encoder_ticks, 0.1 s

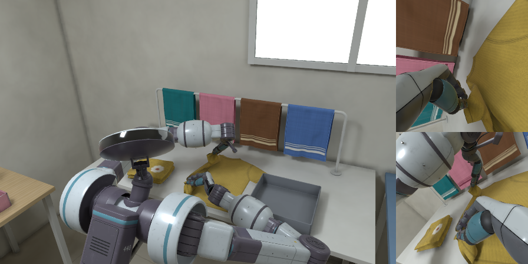R joints 85 53 -69 134 18 -34 125, 611 54 884, 2 93 -36, 100 -2 1, 0, tips 22 47 154, 31 66 155, 6 60 154. L joints 126 16 -88 81 43 -100 36, 892 28 919, 0 65 -76, -98 15 12, 0, tips 22 -45 154, 30 -63 155, 7 -60 154. Torso joints 292. Base. Camera -527 -597 1816, 79 42 -44, 44 -90 -4
3019,2652,1265,3575,2258,1656,3471,0,22,47,154,31,66,155,6,60,154,3479,2225,1048,2972,2540,915,2457,0,22,-45,154,30,-63,155,7,-60,154,292,0,0,2048

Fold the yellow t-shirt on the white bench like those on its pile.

2966,2652,1300,3567,2217,1703,3504,0,24,76,142,29,48,147,7,52,149,3480,2218,1042,2966,2538,916,2443,0,24,-73,143,28,-44,147,7,-53,150,292,0,0,2048
